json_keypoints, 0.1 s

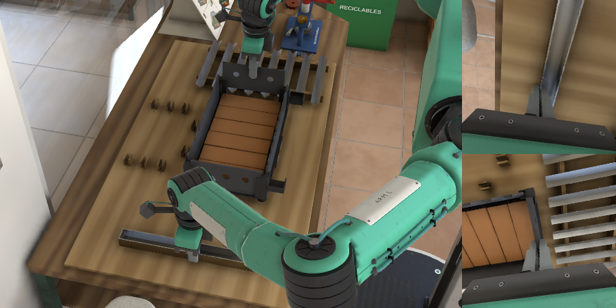R 557 -130 139, 0 -1 -100, 8 -100 1, 4. L 539 390 29, 0 0 -100, 8 -100 0, 2. Base. Camera 252 1129 1121, 19 -68 -71, -96 -29 2
{"right": {"points": [557.0, -129.1, 258.6, 555.6, -118.0, 138.5, 557.6, -141.8, 138.7]}, "left": {"points": [539.4, 389.6, 149.4, 540.3, 378.5, 29.4, 538.5, 400.5, 29.4]}, "base": [0.0, 0.0, 0.000]}

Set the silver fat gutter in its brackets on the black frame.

{"right": {"points": [555.7, -128.5, 235.3, 554.9, -119.2, 115.3, 556.5, -139.1, 115.4]}, "left": {"points": [539.3, 389.8, 149.5, 540.0, 379.7, 29.5, 538.4, 399.6, 29.4]}, "base": [0.1, 0.1, 0.000]}
